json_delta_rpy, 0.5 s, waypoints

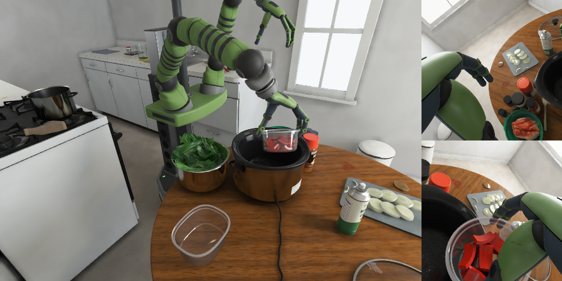R 762 -422 1057, 1 -2 -100, 79 62 -1, 117, tips 15 -26 141, 23 106 143, 6 106 144. L 579 -97 1277, 0 0 -100, -100 0 0, 118, tips 15 27 141, 23 -110 144, 6 -110 144. Camera 977 -1070 1430, -52 68 -52, 81 59 -4

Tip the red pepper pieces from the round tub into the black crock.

{"right": {"position": {"x": -14.5, "y": 13.9, "z": -7.6}, "rotation": {"roll": -8.2, "pitch": -6.5, "yaw": 0.4}, "grip": 0.86, "thumb": {"thumb_x": 0.2, "thumb_y": 12.0, "thumb_z": 4.6}, "index": {"index_x": -0.4, "index_y": -9.2, "index_z": 1.8}, "middle": {"middle_x": 0.1, "middle_y": -3.5, "middle_z": 0.4}}, "left": {"position": {"x": 0.1, "y": 0.1, "z": 0.0}, "rotation": {"roll": -0.1, "pitch": -0.1, "yaw": 0.0}}}
